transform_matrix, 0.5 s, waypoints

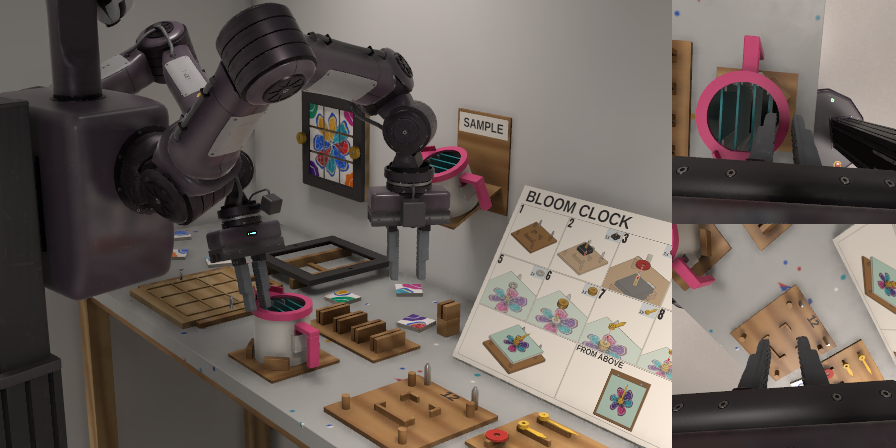R 307 -426 192, 0 0 -100, 76 -65 0, 28. L 225 -194 106, -7 -33 -94, -98 18 1, 16. Base. Camera -735 -1267 652, 70 66 -28, 69 -73 0
right matrix: 0.655 0.756 -0.001 0.307 0.756 -0.655 -0.001 -0.426 -0.001 -0.001 -1.000 0.192; gripper: 0.028
left matrix: -0.166 -0.983 -0.075 0.225 -0.926 0.182 -0.332 -0.194 0.340 0.014 -0.940 0.106; gripper: 0.016
base: 0.000 0.000 0.000

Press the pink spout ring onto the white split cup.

right matrix: 0.655 0.756 -0.001 0.307 0.756 -0.655 0.000 -0.426 -0.001 -0.001 -1.000 0.192
left matrix: -0.166 -0.983 -0.075 0.229 -0.926 0.182 -0.331 -0.196 0.340 0.014 -0.940 0.123; gripper: 0.056
